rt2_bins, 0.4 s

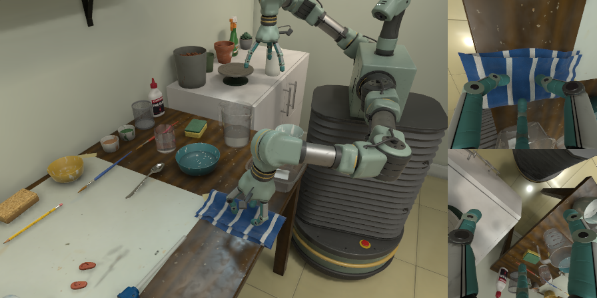R 450 46 243, 0 0 -100, 0 100 0, 142, tips 0 -82 147, 71 41 147, -71 41 147. L 371 669 41, 22 -4 -97, 93 31 19, 50, tips 0 33 147, 28 -16 146, -29 -17 147. Camera 246 1282 679, 25 -79 -57, -96 -29 -1

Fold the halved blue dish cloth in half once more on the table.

0 128 128 128 128 128 128 0 128 128 128 128 128 128 128 128 128 106 132 130 129 80 102 164 128 128 128 128 128 128 128 128 128
